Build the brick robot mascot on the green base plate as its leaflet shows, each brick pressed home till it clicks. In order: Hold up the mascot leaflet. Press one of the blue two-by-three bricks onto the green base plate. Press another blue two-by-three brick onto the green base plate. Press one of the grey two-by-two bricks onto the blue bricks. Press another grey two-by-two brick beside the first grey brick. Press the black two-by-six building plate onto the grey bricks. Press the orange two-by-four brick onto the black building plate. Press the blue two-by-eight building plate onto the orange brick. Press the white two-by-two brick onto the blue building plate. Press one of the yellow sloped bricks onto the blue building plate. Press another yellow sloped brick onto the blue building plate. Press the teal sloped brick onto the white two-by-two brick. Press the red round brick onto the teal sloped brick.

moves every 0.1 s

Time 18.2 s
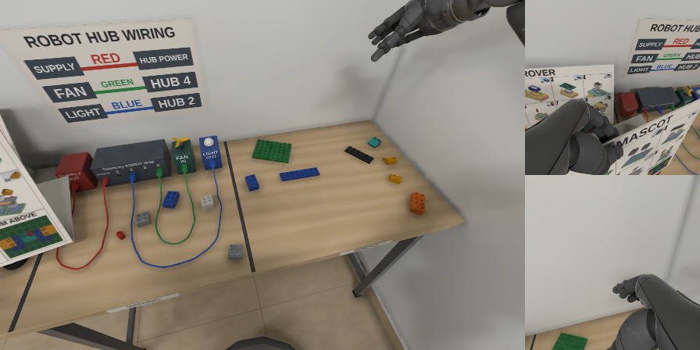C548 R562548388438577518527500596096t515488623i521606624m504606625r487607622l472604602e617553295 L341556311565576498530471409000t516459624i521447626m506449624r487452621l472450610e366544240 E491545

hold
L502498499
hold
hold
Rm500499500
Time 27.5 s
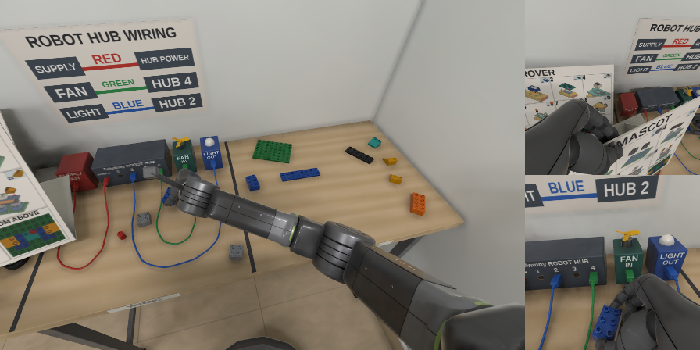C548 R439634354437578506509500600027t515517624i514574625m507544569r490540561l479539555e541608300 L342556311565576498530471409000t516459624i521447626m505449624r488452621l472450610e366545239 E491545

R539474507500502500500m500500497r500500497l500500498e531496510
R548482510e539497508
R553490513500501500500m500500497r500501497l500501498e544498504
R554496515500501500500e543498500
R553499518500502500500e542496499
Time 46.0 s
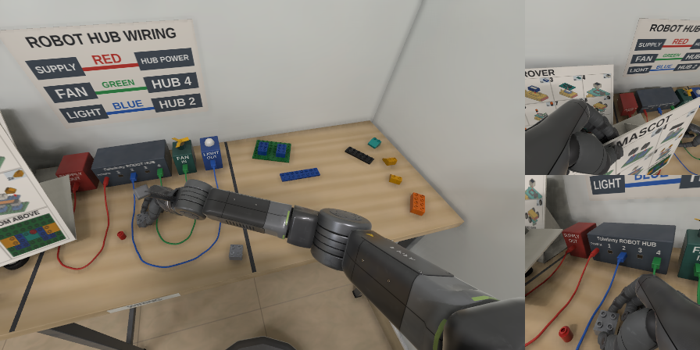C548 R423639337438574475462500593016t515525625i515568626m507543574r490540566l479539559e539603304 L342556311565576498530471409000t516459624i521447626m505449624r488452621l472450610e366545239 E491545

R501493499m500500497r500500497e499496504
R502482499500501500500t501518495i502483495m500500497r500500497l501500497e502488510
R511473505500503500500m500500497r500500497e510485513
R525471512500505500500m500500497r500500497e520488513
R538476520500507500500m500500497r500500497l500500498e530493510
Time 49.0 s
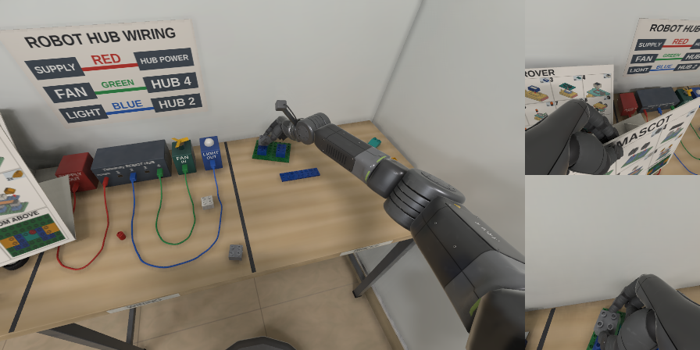C548 R504630410434574511516500599015t515526624i515567625m507545563r490543556l478542551e573588313 L341556311565576498530471409000t516459624i521447626m505449624r488452621l472450610e366545239 E491545

R501503498
R501502499
hold
hold
hold
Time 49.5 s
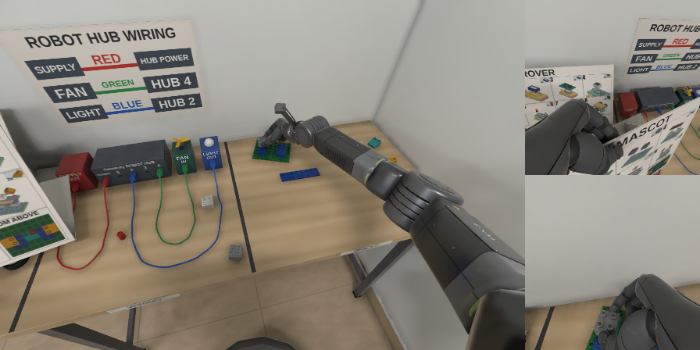C548 R504632409434574511516499599015t515526624i515567625m507545563r490543556l478542551e573588313 L341556311565576498530471409000t516459624i521447626m505449624r488452621l472450610e366545239 E491545

R501501499t502528490i505472489m500500501r500499501l500500501
R501502499t505541481i508460479 Lt501463478r501504498
R502504498t505543480i509458478
R502507498r499501499
R502509498m500500499l500500499
R502511497
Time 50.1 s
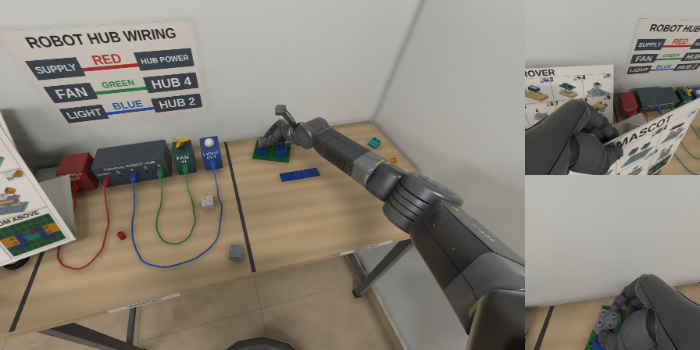C548 R504633410433574512516499599014t516528624i515567625m507545563r490543556l478542551e573589313 L341556311565576498530471409000t516459624i521447626m505449624r488452621l472450610e366545240 E491545

R502512497
R503514497
hold
hold
Ri508457477
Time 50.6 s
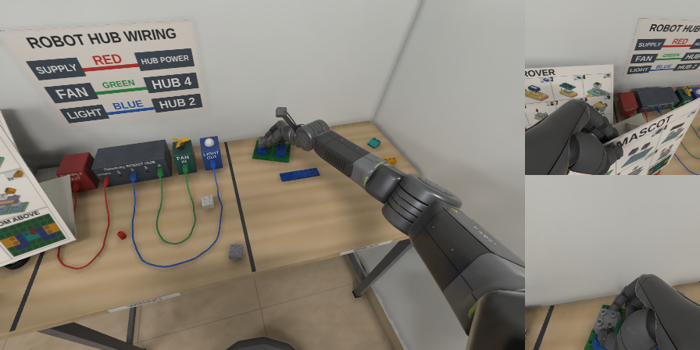C548 R504633410433573513516498599013t517528624i515568625m507545563r489543556l478542551e573590313 L341556311565576498530471409000t516459624i521447626m505449624r488452621l472450610e366545240 E491545

hold
hold
R501508498
R501503499t502532487i505466486
R501501500t500511497i501487497
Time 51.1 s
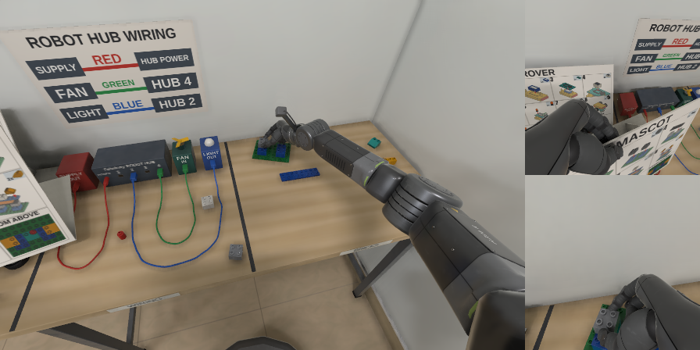C548 R504633410433573512516498599013t517528624i516568625m507545563r489543556l478542551e573590313 L341556311565576498530471409000t516459624i521447626m505449624r488452621l472450610e366545240 E491545

R501499500t500499500i501500500
Rt501499500i501501500
Rt501499500i501502500
Rt501499500i500502500
R501497498t500497500i500504500
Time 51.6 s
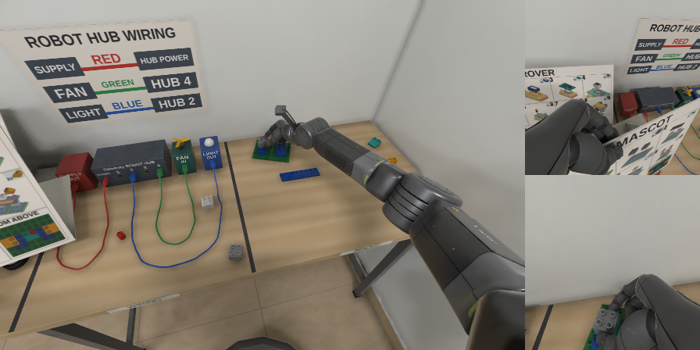C548 R504633409434574511516499599018t517525624i516570625m507545563r489543556l478542551e573589312 L341556311565576497530471409000t516459624i521447626m505449624r488452621l472450610e366545239 E491545

R501488498t499490500i499509500m500499505r500498504l501499504
R500478494t498492500i499507500m500498507r500499503l500499503
R498475480500499499500i499504500m499499508r500498507l501498506e522494497
R497478463500498499500i499499500m499500506r500500504l500500503e531498491
R495486451500498499500t499500500m499500505r500500504l500500503
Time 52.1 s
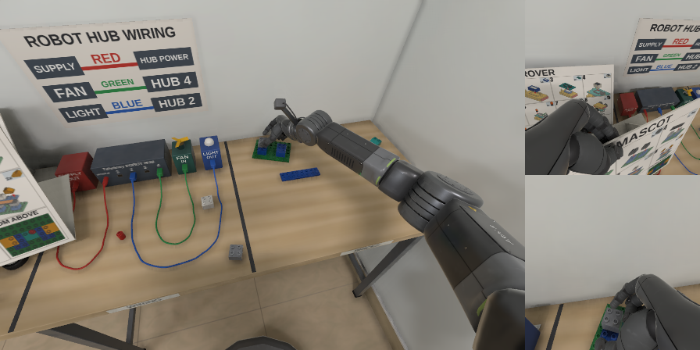C548 R503624402435575511515499599029t516517624i515578625m506544571r490541562l478540556e581588310 L341556311565576497530471409000t516459624i521447626m505449624r488452621l472450610e366545239 E491545

R494493445500498499500m500500503r500500502l500500502
R493498442499498499500r500500502
R493499443499497500500
R493499444499497500500r500500502l501500501e519508484
R493500443499497499500r500499501e517507485
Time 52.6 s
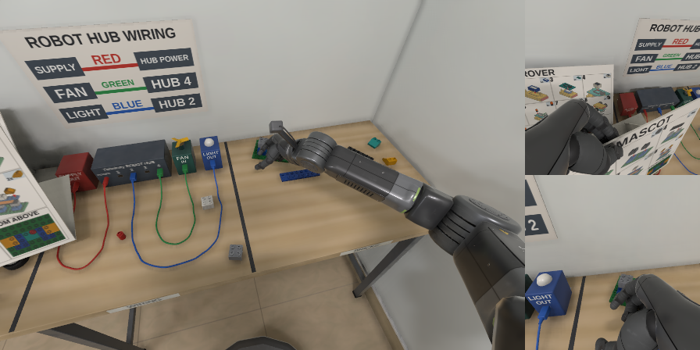C548 R499623374435576509512499599028t515517624i515577625m506543574r490541565l478540558e594593301 L341556311565576498530471409000t516459624i521447626m505449624r488452621l472450610e366545239 E491545

R493500443e513508486
R493500443499498499500r500499501l501499501
R493501443499497499500m500500501
R494501443
R493503443500497499500e504512487
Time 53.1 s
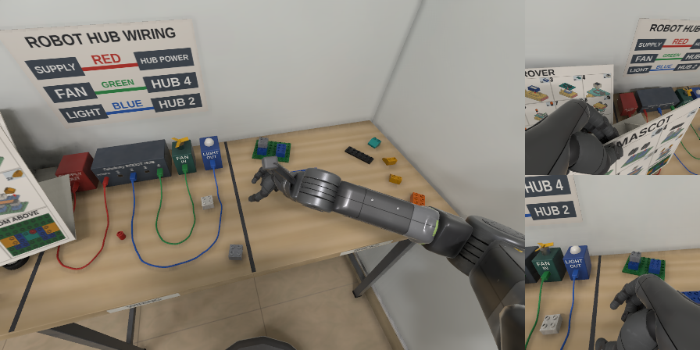C548 R496623346437577506509500600028t515517624i515577625m506543574r490540566l479539560e599598294 L341556311565576498530471409000t516459624i521447626m505449624r488452621l472450610e366545240 E491545

R493504444e501512489
R493506446499498499500
R494508448499498499500 Lt503463478
R494511455499498499500
R495513465500498499500
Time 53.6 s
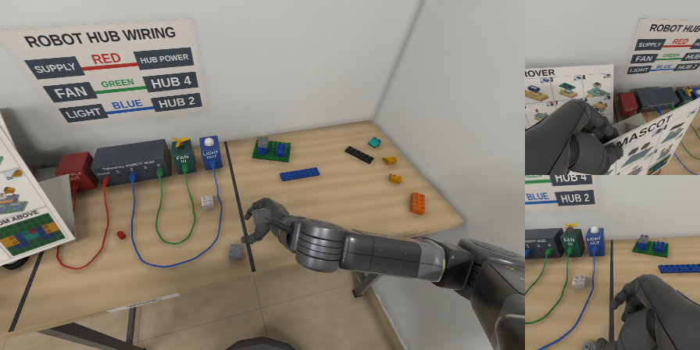C548 R492627320438578504506500600028t515517624i515577625m506543574r490540566l479539560e598606287 L341556311565576498530471409000t516459624i521447626m505449624r488452621l472450610e366545240 E491545

R497515476
R500514486
R501509494500499500500
R501503498
hold
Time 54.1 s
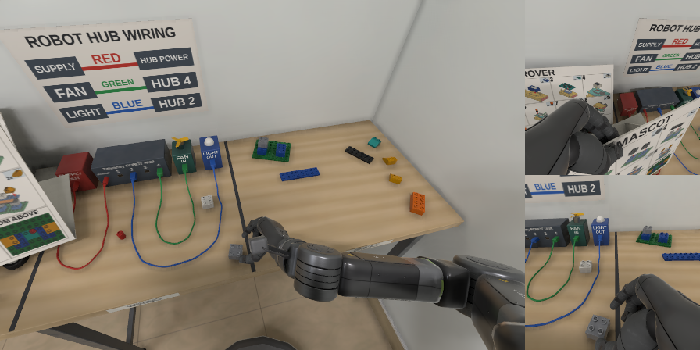C548 R491632313438579503504499600028t515517624i515577625m506543574r490540566l479539560e598610283 L341556311565576498530471409000t516459624i521447626m505449624r488452621l472450610e366545240 E491545

hold
hold
hold
R501499501
hold
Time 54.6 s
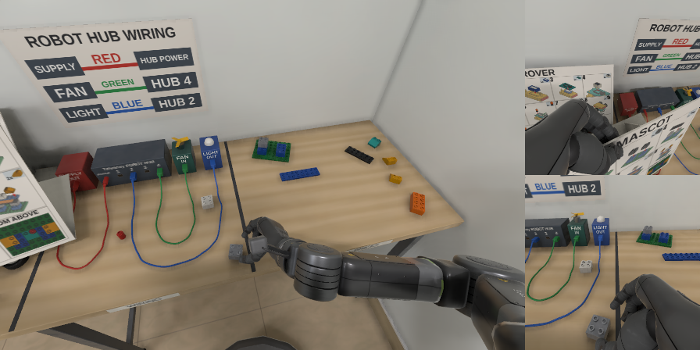C548 R491632313438579503504500600028t515517624i515577625m506543574r490540566l479539560e598609283 L341556311565576498530471409000t516459624i521447626m505449624r488452621l472450610e366545240 E491545

hold
R501500500
Re499498503
hold
R499502500
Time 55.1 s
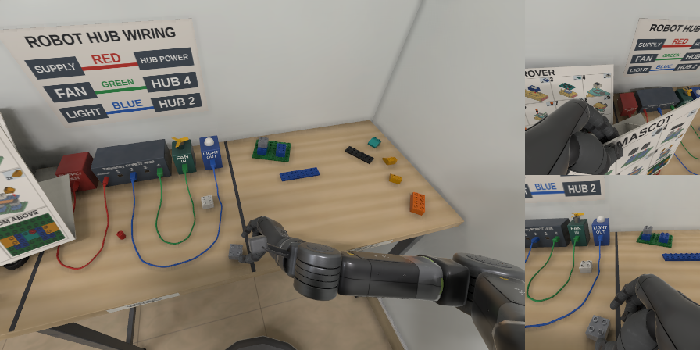C548 R491632314438579503504499600028t515517624i515577625m506543574r490540566l479539560e598609284 L341556311565576498530471409000t516459624i521447626m505449624r488452621l472450610e366545240 E491545

R496506500
R494509500
R494510500500501500500
R494509500
R495507500
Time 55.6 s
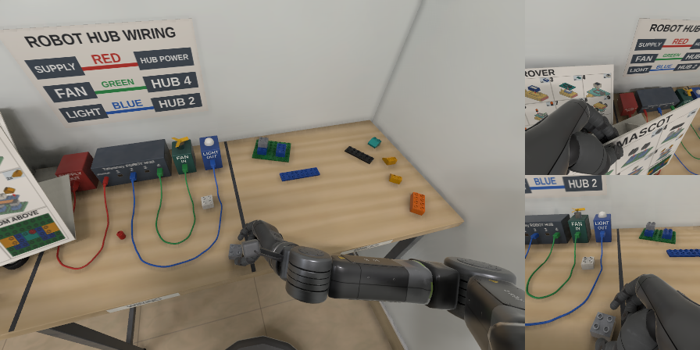C548 R489636314439579503505500600028t515517624i515577625m506543574r490540566l479539560e595612283 L341556311565576498530471409000t516459624i521447626m505449624r488452621l472450610e366545240 E491545

R496505500t500505500i500494500
R498504500t500511500i500489500
R498503500t500511500i500488500
Rt500510500i501488500
Rt500499500i500498500
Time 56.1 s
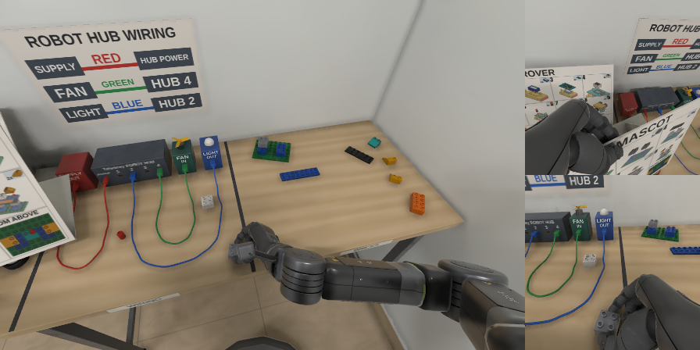C548 R486638314439579503505500600016t515525624i515568626m506543574r490540566l479539560e593613283 L341556311565576498530471409000t516459624i521447626m505449624r488452621l472450610e366545240 E491545

Rt500505499i501492498m500500499r500500499l500501499
Rt501512496i502486495m500500497r500500497l500500497
Rt501517495i502484494l501500497
Ri502485495m500500497r500500497l501500497
R501494501t501519495i502483495m500500497r500500497l501501497
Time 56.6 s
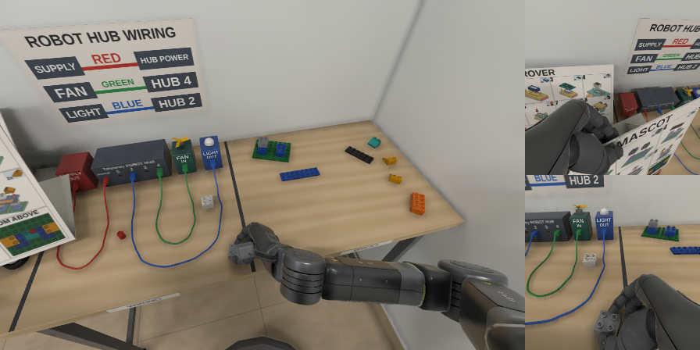C548 R486639314439579503505500600015t515525624i515566625m506544572r490540563l479539557e593613283 L341556311565576498530471409000t516459624i521447626m505449624r488452621l472450610e366545240 E491545

R500484504500501500500m500500497
R500475514m500500497r500500497l500500498e495490516
R503472528500501500500i503483495m500500497r500501497l500500498e498483521
R512477540500501500500e507479519
R522485545500502500500m500500497r500501497l500501498e517478512
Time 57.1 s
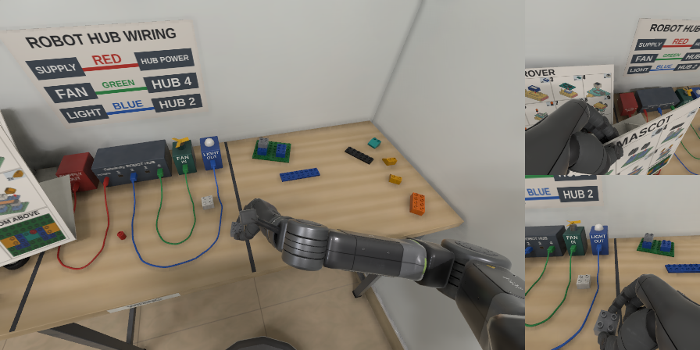C548 R489628326439579504507500600015t515525624i515566625m506544567r490541559l479540553e594607290 L341556311565576498530471409000t516459624i521447626m505449624r488452621l472450610e366545239 E491545

R526493547e519478508
R525496550500502501500m500500497r500501498e515479507
R522498552e509482509
R520498554500502500500m500501498r500501499l500501499e505484510
R520499554e501486511
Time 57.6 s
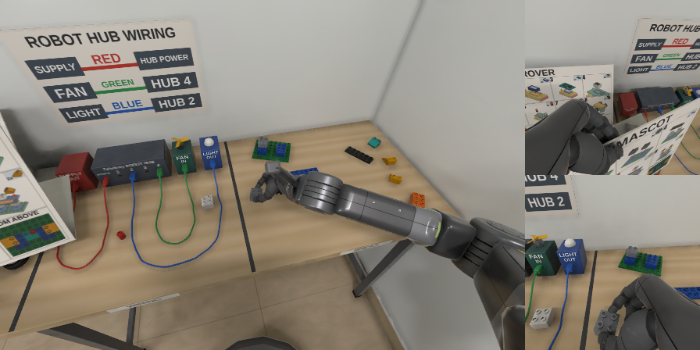C548 R499627349439579505509500600015t515525624i515566625m506544564r490542557l478541552e600597294 L341556311565576498530471409000t516459624i521447626m505449624r488452621l472450610e366545240 E491545

R520499554501502500500e499487511
R521499553501502500500
R521499553500502500500
R520499552500502500500
R520499553
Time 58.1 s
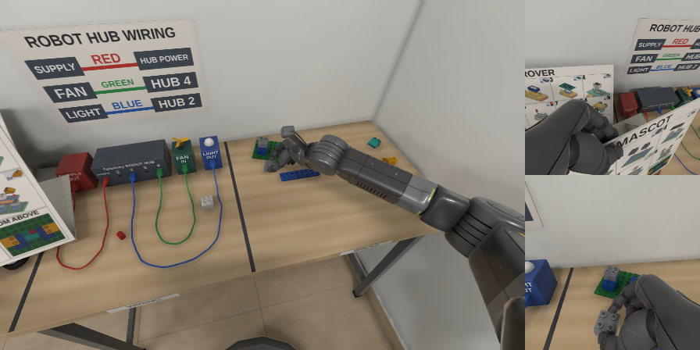C548 R509627379439579507512500599016t515525624i515566625m506545563r490542556l478542551e598591300 L341556311565576498530471409000t516459624i521447626m505449624r488452621l472450610e366545239 E491545

R520498553501502500500
R520499552501502500500e482487518
R518500547501502500500
R516501542500502500500
R512504532500502500500
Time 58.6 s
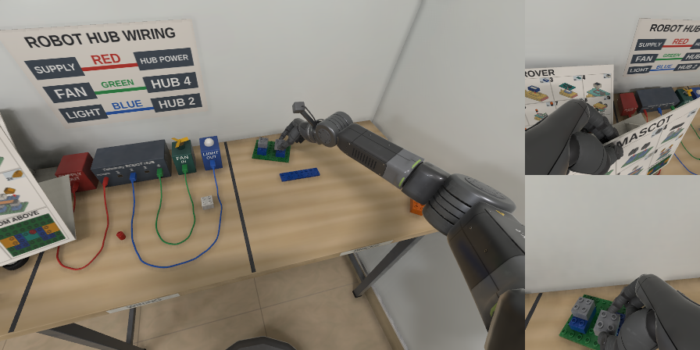C548 R517627402439579509514500599016t515525624i515566625m506545563r490542556l478542551e589586308 L341556311565576498530471409000t516459624i521447626m505449624r488452621l472450610e366545239 E491545

R509507521
R505508511
hold
hold
hold
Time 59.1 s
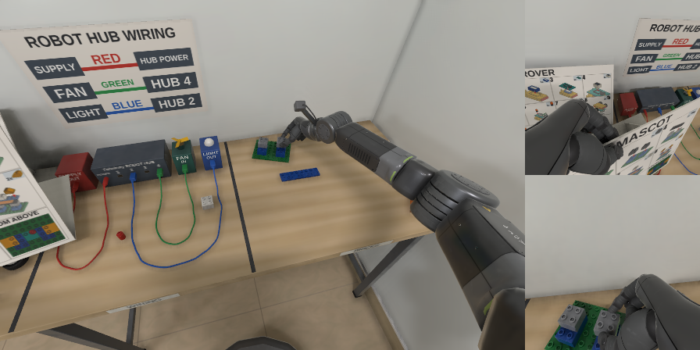C548 R519630408439579509515500599016t515525624i515566625m506545563r490542556l478542551e584586310 L341556311565576498530471409000t516459624i521447626m505449624r488452621l472450610e366545239 E491545

hold
Rt502518496r500501499
R502500499500501500500
R502502498500502500500
R502503498
R501503498500501501500
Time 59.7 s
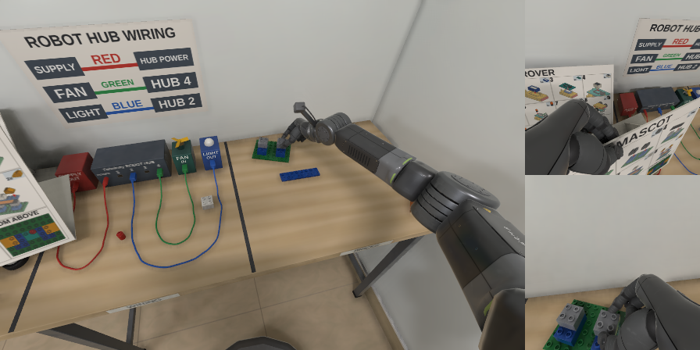C548 R519631408439579510517500599015t515525624i515566625m506545563r490543556l478542551e584586310 L341556311565576498530471409000t516459624i521447626m505449624r488452621l472450610e366545239 E491545

R501502499
hold
hold
R501501498500499500500
R501501497500498500500
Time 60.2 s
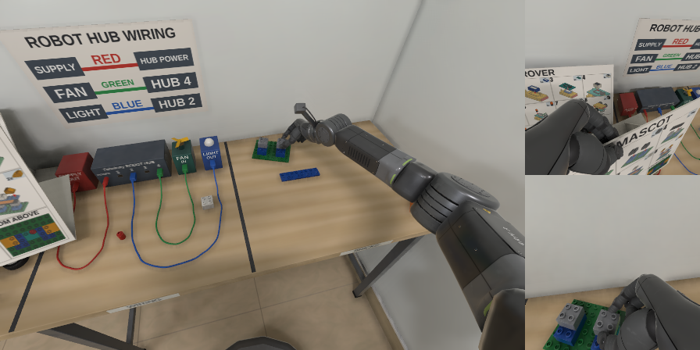C548 R519631408439578511517500599015t516526624i515566625m506545563r490543556l478542551e584587310 L341556311565576498530471409000t516459624i521447626m505449624r488452621l472450610e366545239 E491545

hold
R500501498
hold
R501501499
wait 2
R501502499t502522493i503478493r499500501
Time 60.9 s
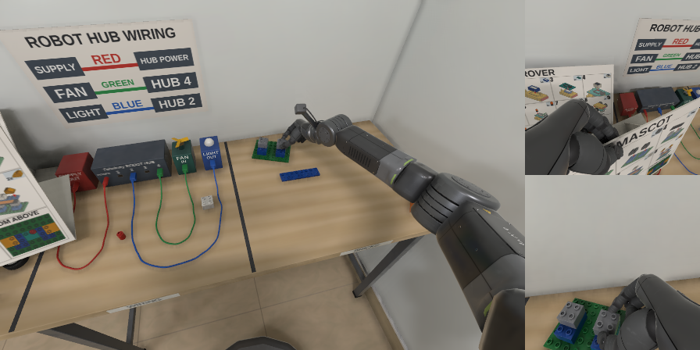C548 R519632407439578510516500599015t516525624i515566625m506545563r490543556l478542551e585587310 L341556311565576498530471409000t516459624i521447626m505449624r488452621l472450610e366545239 E491545

R501503499t504535486i506466485m500500501l500500501
R501505498t505543479i508458478
R502508498499499499500t505543479i509458477
R502510498t504543479i509457477m500500499r500500499l501500500
R502511498i509456476
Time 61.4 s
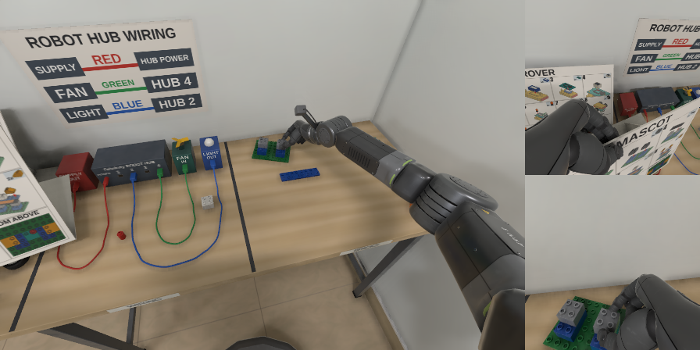C548 R519633407439578509515500599013t518528624i515567625m506545563r489543556l478542552e584587310 L341556311565576498530471409000t516459624i521447626m505449624r488452621l472450610e366545240 E491545

R502512497t503541480
R503514497
hold
R502514498
hold
hold
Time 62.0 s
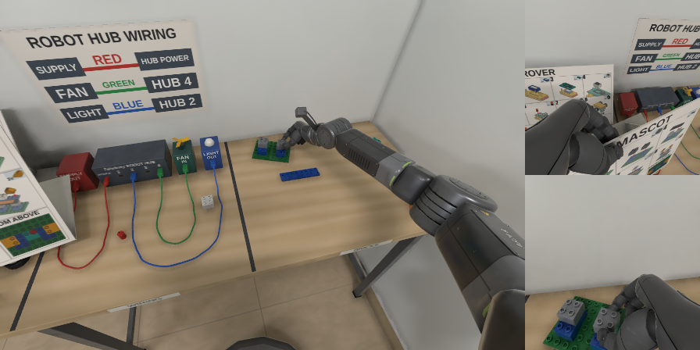C548 R520633408438578510515499599013t518528624i516568625m507545563r490543556l478542551e584588310 L341556311565576498530471409000t516459624i521447626m505449624r488452621l472450610e366545240 E491545

R502508499
R502504500t502532487i506465485
R501501500t500511497i501487497
R501500500t501500500i500501500 Lt504463479r500505497
R502500500499501500500t501499500i501502500
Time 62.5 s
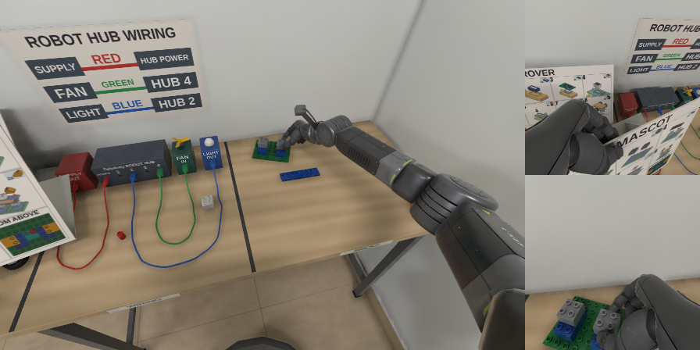C548 R519633407439579509515500599015t517526624i515568625m507545563r490543556l478542551e584587310 L341556311565576498530471409000t516459624i521447626m505449624r488452621l472450610e366545239 E491545

Ri501503500
R501499499t500499499i500502500
R500497499t499494500i500505500m500500502r500499501l500499501
R501492499t498490500i500508500m500499506r500497503l500498504
R501486499t498493501i500506500m500500507r500498506l500499503
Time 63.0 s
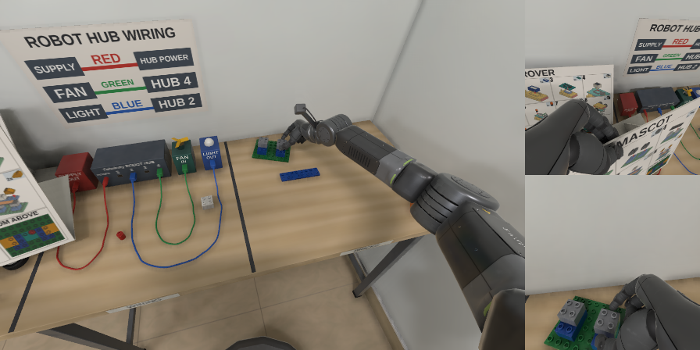C548 R520631407439579509515501599027t517519624i516576625m507544566r490541558l478540553e584587310 L341556311565576498530471409000t516459624i521447626m505449624r487452621l472450610e366545239 E491545

R502481499t498497500i500502500m500500506r500499504l501498504e505490502
R501480499m500500506r500500503l501499505e505490503
R501486499r500500502e503493502
Rt499500500r500500502 Li498525486r501504499
R501498500m500500502r500500502
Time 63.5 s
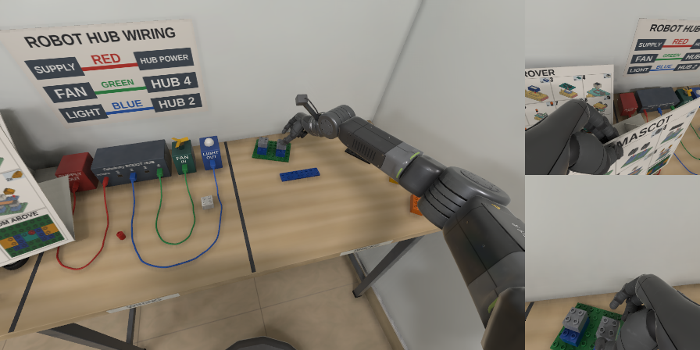C548 R520625407439579509516500599028t516518624i516577625m506544573r490540563l479539559e586584310 L341556311565576498530471409000t516459624i521447625m505449624r487452621l472450610e366545239 E491545

Rr500500502
Rr500500502
Rt500499500i499501500
Rt500493501i499508501
Rt499483502i499519501
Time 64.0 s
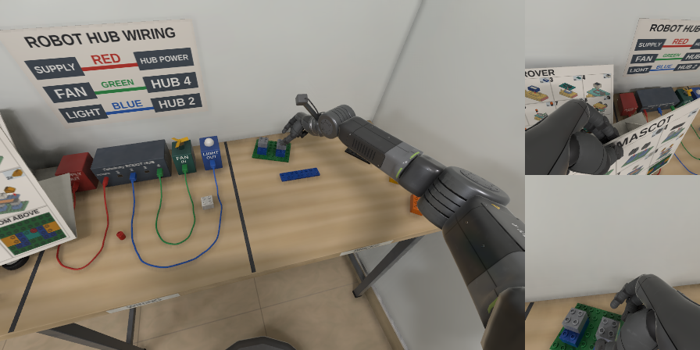C548 R520625407439579509515500599034t515514625i515581626m506544575r490540565l479539559e586584310 L341556311565576498530471409000t516460624i521447625m505449624r487452622l472450610e366545239 E491545

Rt500475500i500525499
Rt500477498i501521497r500500501
hold
hold
hold
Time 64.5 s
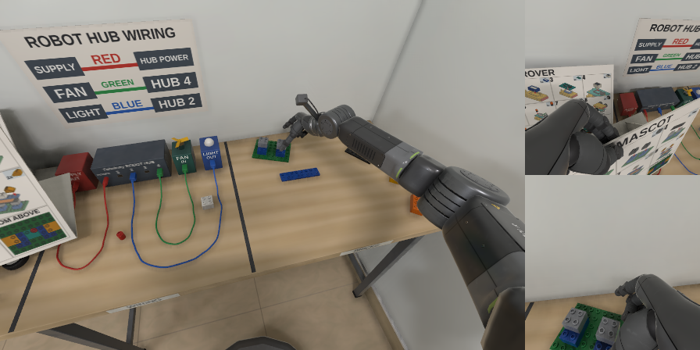C548 R520625407439579509515500599071t515488623i515604624m506544575r490540566l479539559e586584310 L341556311565576498530471409000t516460624i521447625m505449624r487452622l472450610e366545239 E491545

hold
hold
hold
hold
hold
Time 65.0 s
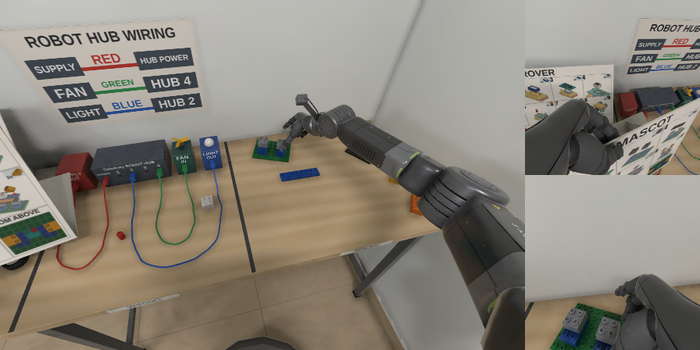C548 R520625407439579509515500599071t515488623i515604624m506544575r490540566l479539559e586584310 L341556311565576498530471409000t516460624i521447625m505449624r487452622l472450610e366545239 E491545

hold
Lt503463479i497524488r501505497
hold
hold
hold
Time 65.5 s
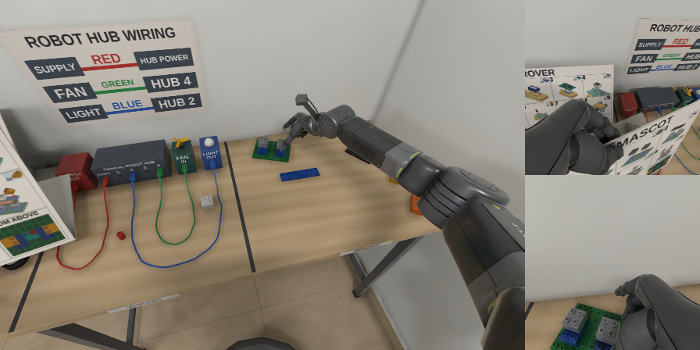C548 R520625407439579509515500599071t515488623i515604624m506544575r490540566l479539559e586584310 L341556311565576498530471409000t516460624i522447626m505449624r487452622l472450610e366545239 E491545

Li496523488r502506497
Rt500502501i500499500
R508499498500501500500t500511501i500494501
R519499497500504500500t500516501i500489501
R535499496500508500500t500514499i499490500
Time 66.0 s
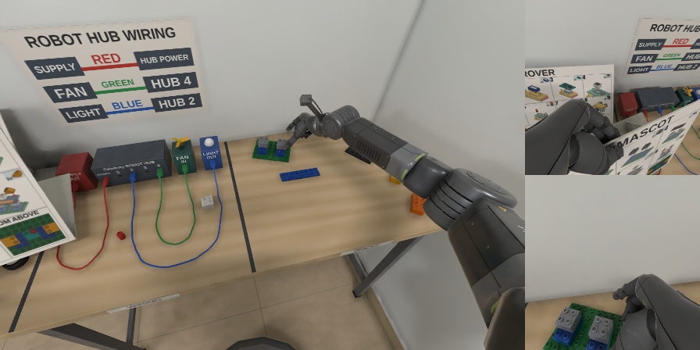C548 R523625407439579511518500598058t515497624i515596627m506544575r490540566l479539559e589584309 L341556311565576497530471409000t516460624i523447626m505449624r487452622l472450610e366545239 E491545

R546499496500510500500t500510494
R554499495500512499500t500511486i500493491
R557499495500513499500t501511484i501490485
R558499494500513499500t500505491i501490483e529495482
R558499495500513500500t500503495i500496492e527493483
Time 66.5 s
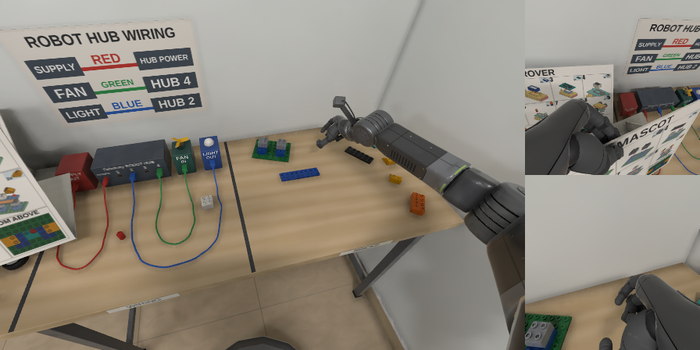C548 R548625405444580523537500593032t516515609i516580612m506544575r490540566l479539559e603583301 L341556311565576498530471409000t516460624i523447626m505449624r487452622l472450610e366545239 E491545

R557501495500513500500t500508497i500495502m500500498r500500499l500500499
R557502495500513499500t500502498i500499498m499500500r500501500l500500501
R557504495499513499500t500505500i501493497m500500499r500500499l501500500
R556507495499512499500t501512498i503485490m500500497r500500497l501501498
R549512495500511499500t500498500i500501499m500500501r500500501l501500500
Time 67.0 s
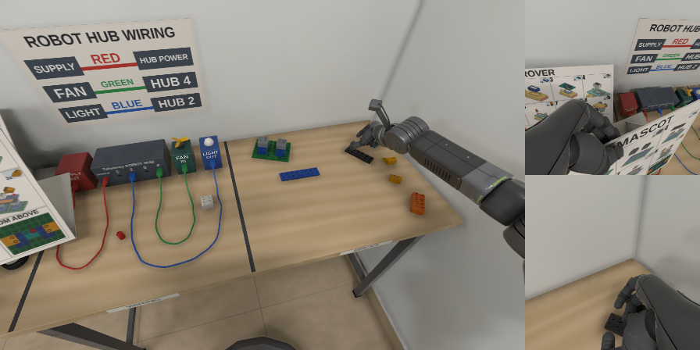C548 R579628403452581535559500581016t516525607i518567605m506544572r490540564l479539558e613581293 L341556311565576498530471409000t516460624i523447626m505449624r487452622l472450610e365545239 E491545

R540516496500510500500m500500501r500500501l500500501
R527518497500508500500
R516518498500506500500t500496500 Lt502463479r502507496
R506513499500504499500e497503501
hold
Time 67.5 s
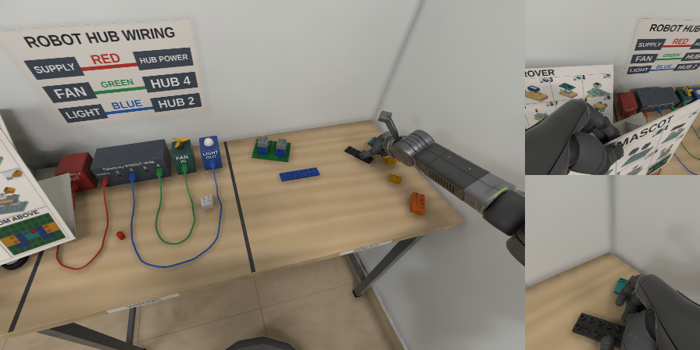C548 R589636403457581540567500574028t516517607i516576608m506544574r490540566l479539560e614584290 L341556311565576498530471409000t516460624i523447626m505449624r488452621l472450610e365545239 E491545

hold
hold
hold
R498506501495500495500
R496512503491500490500
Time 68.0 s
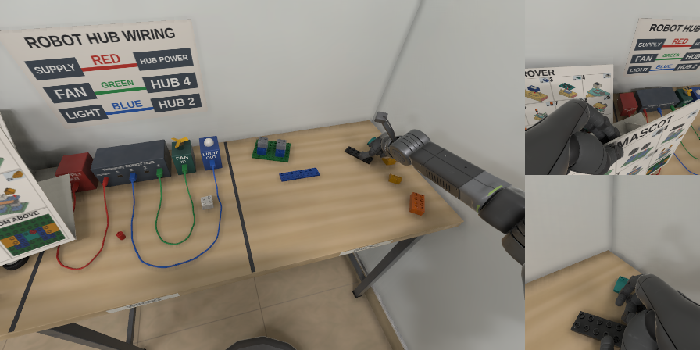C548 R589637403459583538567500574028t516517607i516576608m506544574r490540566l479539560e613583291 L341556311565576498530471409000t516460624i523447626m505449624r488452621l472450610e365545240 E491545

R494513504488500488500
R495512504488500487500
R495510504488500487500
R496509504488500487500t500504500i500497500
R497506503489500488500t501509500i501491500
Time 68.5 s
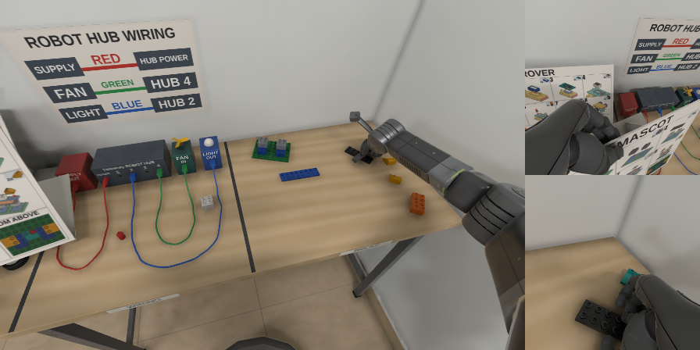C548 R587644405480596517567500574026t516518607i516575608m506544574r490540566l479539560e602583301 L341556311565576497530471409000t516460624i523447626m505449624r488452621l472450610e366545239 E491545

R498504502492500490500t501512500i501488500
R500502500495501494500i501488500
R501501499i501492500
Rt500498498i501496497m500500499r500500499l500500499
Rt500503497i502492495m500500497r500500497l500500497
